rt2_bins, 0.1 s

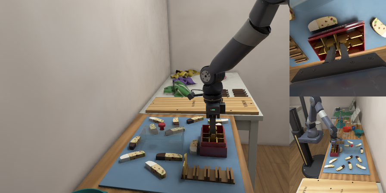R 432 -233 75, -1 -1 -100, 11 -99 1, 18. Base. Camera 360 604 463, 37 -89 -27, -93 -36 -8

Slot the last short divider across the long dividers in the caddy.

0 128 128 128 128 128 128 214 128 128 128
